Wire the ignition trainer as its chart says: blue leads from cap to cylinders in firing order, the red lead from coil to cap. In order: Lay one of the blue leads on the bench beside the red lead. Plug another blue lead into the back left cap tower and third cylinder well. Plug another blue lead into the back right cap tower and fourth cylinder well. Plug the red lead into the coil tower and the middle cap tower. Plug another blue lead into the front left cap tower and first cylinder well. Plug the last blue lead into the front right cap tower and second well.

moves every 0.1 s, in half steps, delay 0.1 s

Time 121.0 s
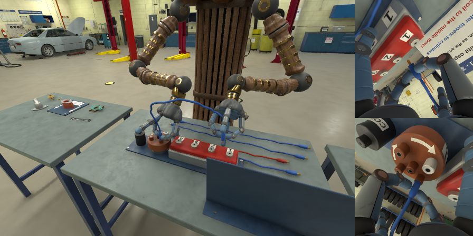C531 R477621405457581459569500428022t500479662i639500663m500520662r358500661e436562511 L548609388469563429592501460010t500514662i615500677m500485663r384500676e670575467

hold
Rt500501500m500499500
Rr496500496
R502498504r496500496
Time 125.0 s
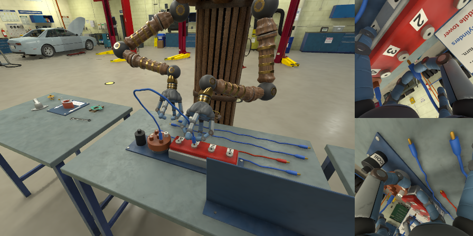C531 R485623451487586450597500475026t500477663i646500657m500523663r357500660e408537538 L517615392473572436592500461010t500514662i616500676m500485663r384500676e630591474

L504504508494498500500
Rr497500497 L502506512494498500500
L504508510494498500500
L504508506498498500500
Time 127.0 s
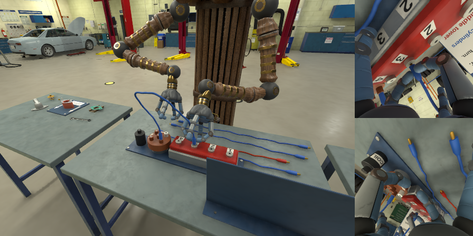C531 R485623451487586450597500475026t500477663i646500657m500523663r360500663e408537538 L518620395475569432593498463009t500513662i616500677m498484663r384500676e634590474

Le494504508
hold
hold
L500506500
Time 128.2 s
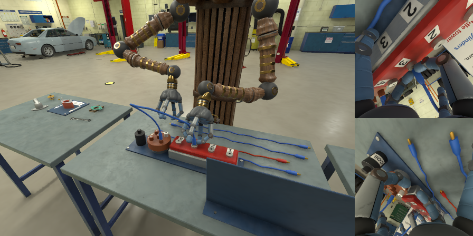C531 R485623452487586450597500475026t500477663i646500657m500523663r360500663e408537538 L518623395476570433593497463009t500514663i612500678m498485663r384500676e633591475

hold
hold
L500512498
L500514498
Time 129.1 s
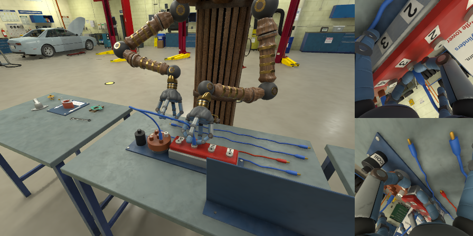C531 R485623452487586450597500475026t500477663i646500657m500523663r360500663e408537537 L519623396476571434593497463009t500514663i611500679m499485663r384500676e633591475

L500520498
L500522498
L500526498
L500528498
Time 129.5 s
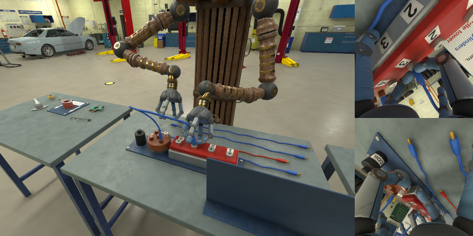C531 R485623452487586450597500475026t500477663i646500657m500523663r360500663e408537537 L519623395476571434593497463009t500514663i611500679m498485663r384500676e633591475

hold
hold
hold
Lt500482485i508500497m502529474r498500499
L500524498t500491492i520500490m502517485r487500494
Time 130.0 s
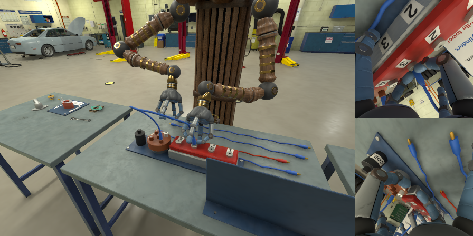C531 R485623452487586450597500475026t500477663i646500657m500523663r360500663e408537537 L519623396476571434593498463009t500513662i610500679m498484664r384500676e633591475

L500518498494500502500t500503499i526500487m503501496r481500489
L500508498496500502500t500507501i528500485m503495499r478500486
L502500500496500502500t500508502i532500482m503494500r479499485
L504488502t500506502i533500478m502493501r482499485
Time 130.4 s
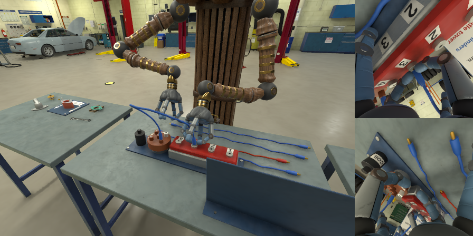C531 R485623451487586450597500475026t500477663i646500657m500523663r360500663e408537537 L518624395476573436593498463014t500517661i623500674m499484661r364501666e632591475

L504474498m501495502r486499487
L502464496t500500501i507500493m500499501r490499491
L500462494t500499500i502500498e482502506
L498464494500500500500r498500498e480504508
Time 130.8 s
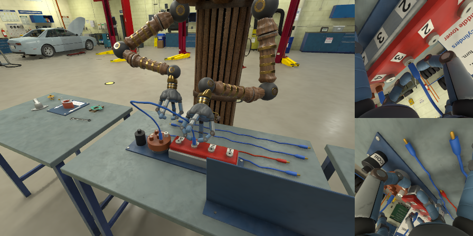C531 R485623451487586450597500475026t500477663i646500657m500523663r360500663e408537538 L519618395476571434593498463023t500521663i646500657m500478663r348500651e632591474

L498464496m500501500r503500503e480504504
L500468496i499500501r506500507e482502502
L502478496r506500507e488502500
L502486498e494500500
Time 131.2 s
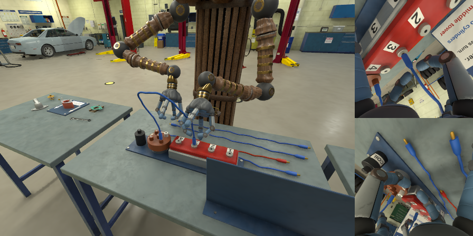C531 R485623451487586450597500475026t500477663i646500657m500523663r360500663e408537538 L518611393476571434593498463022t500521663i646500657m500479663r350500653e628591475

Le496500500
hold
hold
hold
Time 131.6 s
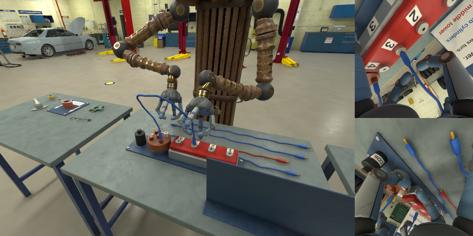C531 R485623451487586450597500475026t500477663i646500657m500523663r360500663e408537538 L518610393476571434593498463022t500521663i646500657m500479663r354500657e628591475

hold
L504500500
hold
L504500502
L504500502
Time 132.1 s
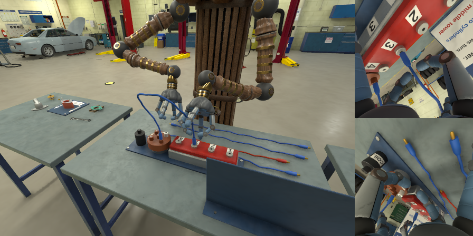C531 R485623451487586450597500475026t500477663i646500657m500523663r360500663e408537538 L518610393476571434593498463022t500521663i646500657m500479663r354500657e628591475

hold
hold
Lt500495500m500505500
hold
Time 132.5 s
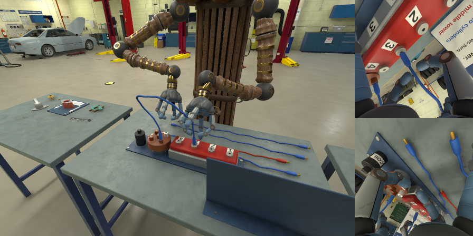C531 R485623451487586450597500475026t500477663i646500657m500523663r360500663e408537538 L518610393476571434593498463021t500520663i646500657m500479663r354500657e628591475

Lt500495500m500505500
Lt500495500m500506500
Lt500495500m500505500
Lt500495500m500506500
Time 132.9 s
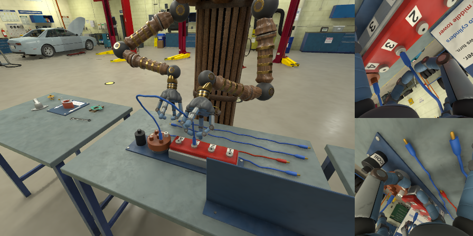C531 R485623451487586450597500475026t500477663i646500657m500523663r360500663e408537538 L518610393476571434593498463008t500514663i646500657m500486664r354500657e628591475

Lt500495500m500506499
Lt500495500m500506499
Lt500494499m500502499
Lt500497497i499500501m500506496r501500501
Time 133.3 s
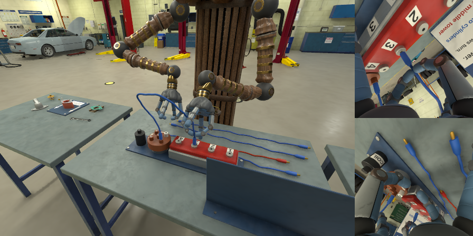C531 R485623451487586450597500475026t500477663i646500657m500523663r360500663e408537538 L518610393476571434593498463002t500510665i646500657m500488665r354500657e628591475

Lt500495495i494500505m500510493r506500505
Lt500493494i493500506m500513491r507500506
Li492500506r508500506
Li492500506r508500506
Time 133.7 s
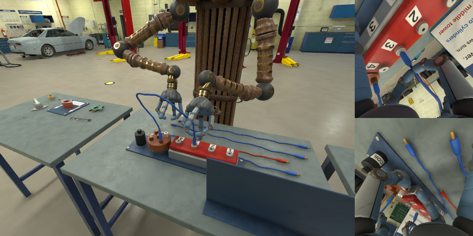C531 R485623451487586450597500475026t500477663i646500657m500523663r360500663e408537538 L518610393476571434593498463001t500510664i641500662m500489665r358500661e628591475

Li492500506r508500506
Li492500505r508500505
Li492500505r508500505
Lt500491493i492500505m500514490r508500505
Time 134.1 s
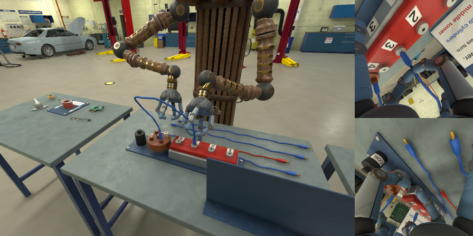C531 R485623451487586450597500475026t500477663i646500657m500523663r360500663e408537538 L518610393476571434593498463001t500510664i631500669m500489665r367500667e628591475

L504506502t500486488i492500505m500522482
L504510502t500480482i492500504m500530472r506500504
L504514502i493500503r507500504
L504516504i494500503r508500504
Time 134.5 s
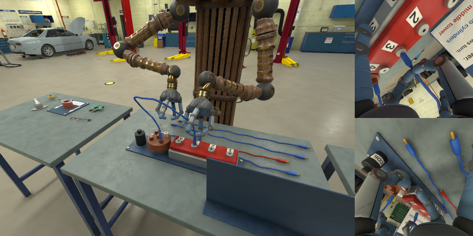C531 R485623451487586450597500475026t500477663i646500657m500523663r360500663e408537538 L518611393476571434593498463000t500508663i622500674m500491663r374500672e629591475

L502518504i496500502r508500504
L502522502r507500503
L502524502t500482484i498500501
L504522502
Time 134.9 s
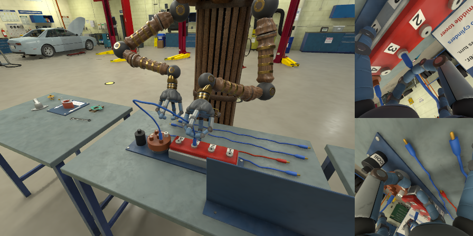C531 R485623452487586450597500475026t500477663i646500657m500523663r360500663e408537538 L518613393475570433593498463000t500508662i617500676m500491662r381499675e629591475

L504526502m500528475r503501502
L504530502
L504534504i499500500
L504538504
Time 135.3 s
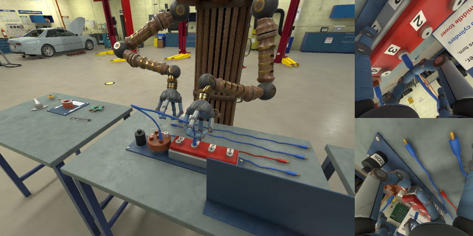C531 R485623452487586450597500475026t500477663i646500657m500523663r360500663e408537537 L518613393475570433593498463000t500508661i616500677m500491661r382500676e630591475

Lt500483486m500528477
hold
Lt500483487
hold
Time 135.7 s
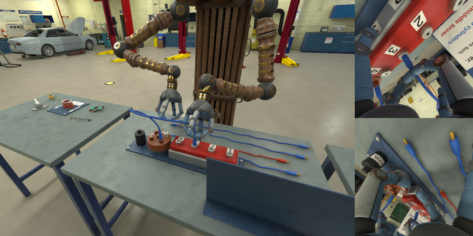C531 R485623452487586450597500475026t500477663i646500657m500523663r360500663e408537537 L518614393475570433593498463000t500508660i615500677m500491660r382500676e631591475

Li501500500m500527478r502500501
Lt500490492i508500496m500519486r495500497
L504532502t500504499i517500491m500501497r484500491
L504524502t500514502i522500487m500488502r477500486
L504514502500500500500t500516504i518500489m500485504r478500485e502502504
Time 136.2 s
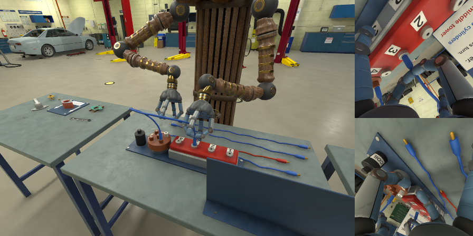C531 R485623452487586450597500475026t500477663i646500657m500523663r360500663e408537537 L518614393475570433593498463000t500508659i622500674m500491659r377500673e631591475

L504502502t500516507i514500490m504484507r484500487e502500504
L506486504t500506503i510500492m504485508r490500491e502498500
L510480520t500500501m503494503r495500495e512496498
L519480540498500500500t500498499m501501500r500499500e528494497
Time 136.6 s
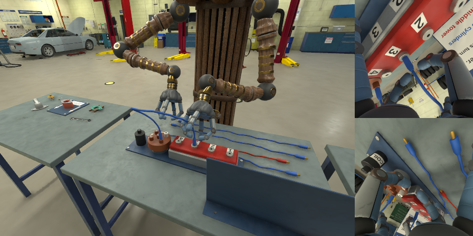C531 R485623451487586450597500475026t500477663i646500657m500523663r360500663e408537537 L519614394475570434593498463030t500525664i642500661m499476663r353500656e631591475

L537484563t500498499r503500503e554486489
L554494581m500503499e574478483
L562512595508500496500e574478487
L560528603518500492500e558482495
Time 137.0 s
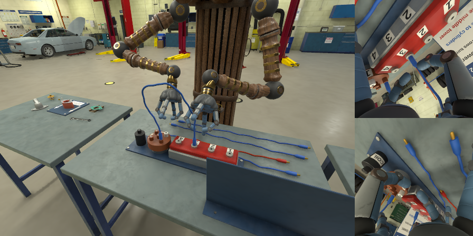C531 R485623452487586450597500475026t500477663i646500657m500523663r360500663e408537538 L526611406475569433593498463027t500523663i646500658m500476663r353500656e643588473

L554544605526500489500e538490505
L544550599532500487500e520496510
L531538573526500489500e506502510
L517522542516500492500
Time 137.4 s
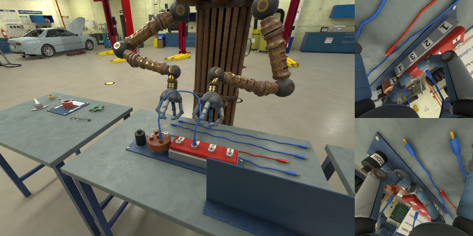C531 R485623451487586450597500475026t500477663i646500657m500523663r360500663e408537538 L537620429479581445593498463026t500523663i646500658m500477663r354500657e654585472

R502500502 L508510518
L504504506
L502502502502500498500r501500501
L502500502
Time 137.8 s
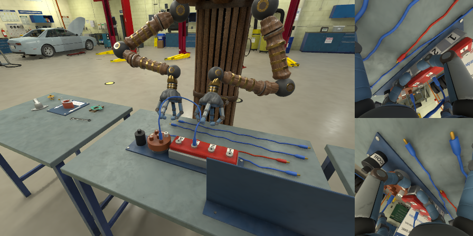C531 R485623451487586450597500475026t500477663i646500657m500523663r360500663e408537538 L540623434482585451593498463026t500523663i646500658m500477663r353500657e654585473

Lr502499501
B499499500
B492495500
B480487500
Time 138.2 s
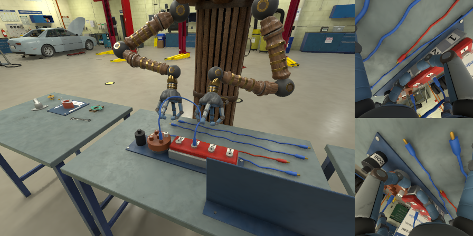C531 R485623452487586450597500475026t500477663i646500657m500523663r360500663e408537538 L540623435483586451593497463026t500523663i646500658m500477663r355500658e654585473

B468479500
B459473500
Lr499501500 B456471500
B460474500
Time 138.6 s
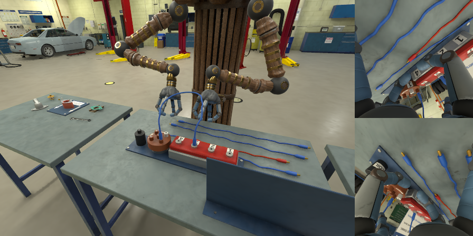C531 R483623466487586450597500475026t500477663i646500657m500523663r360500663e405537553 L538623449483586452593498462026t500523663i646500658m500477663r355499658e651585488

B470480500
B483489500
hold
hold
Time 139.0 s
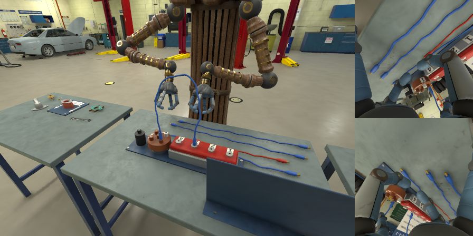C531 R479623484487585449597500475026t500477663i646500657m500523663r360500663e402537568 L534622467483585451593497463026t500523663i646500658m500477663r354500657e648585504

hold
hold
hold
hold
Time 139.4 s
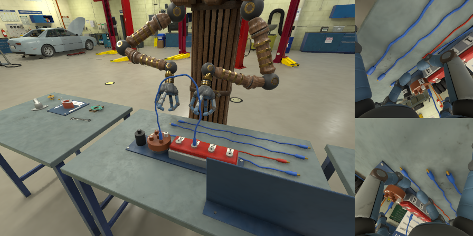C531 R480623481487586450597500475026t500477663i646500657m500523663r360500663e402537568 L535623464483586452593498463026t500523663i646500658m500477663r354500657e648585504

hold
hold
hold
hold
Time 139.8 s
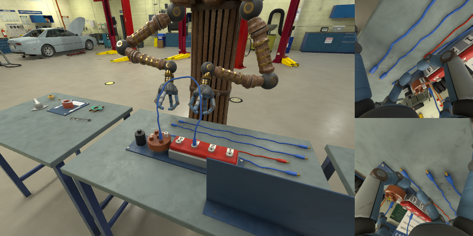C531 R480623483487586450597500475026t500477663i646500657m500523663r360500663e402537568 L534623466483586451593497462026t500523663i646500658m500477663r354500657e648585504

hold
hold
hold
hold
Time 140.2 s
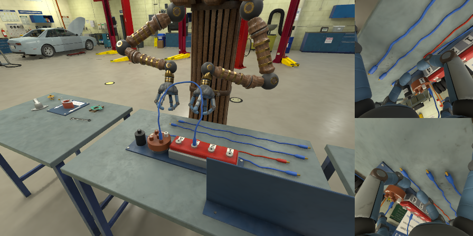C531 R480623482487586450597500475026t500477663i646500657m500523663r360500663e402537568 L534623465483586451593497462026t500523663i646500658m500477663r354500657e648585504

hold
hold
R502500498500496500500 L520500480502510500500
R500500492502490500500 L543502459502520500500
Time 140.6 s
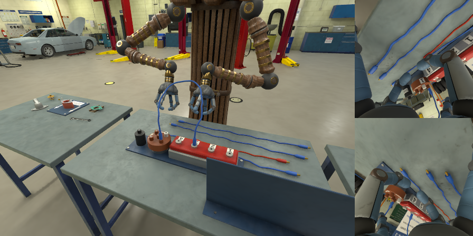C531 R480623482487586450597500475026t500477663i646500657m500523663r360500663e402537568 L534623465483586451593497462026t500523663i646500658m500477663r354500657e648585504

R498504480504476500500 L565506435504530498500e595440462
R497508466508460498500 L580508418506536498500e611422458
R495510460510452498500 L588508408506540498500e615404450
R493510458508452500500 L590508406506542498500e607390446
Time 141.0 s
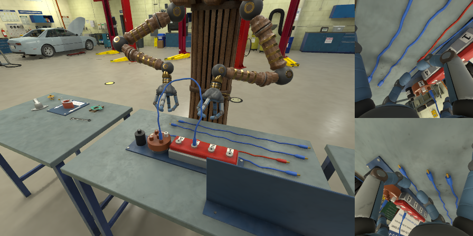C531 R479625478496587451600501493026t500477663i646500657m500523663r360500663e399528563 L546624452475587458583497444026t500523663i646500658m500477663r354500658e666573496

R493510460510452500500 L590508408506542498500e593380442
R493508460512450502500 L590506408506542496500e577372435
R493508460514452504500 L590506406506542496500e557368429
R493508458516454504500e542392375 L588506406506542494500e537368425
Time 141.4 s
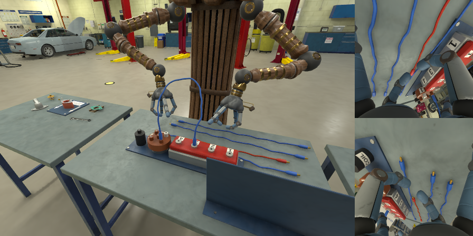C531 R478628469511591460596501529026t500477663i646500657m500523663r360500663e397506544 L565627432467590471561498421026t500523663i646500658m500477663r354500658e687548483

R493506458520456508500e556408379 L588504408506540492500e517374422
R493506458522460512500e566428385 L586502408506538490500e499388426
R495508460524462516500e572452395 L584502408506536488500e483410434
R495512462524464520500e568482413 L584502408504536486500
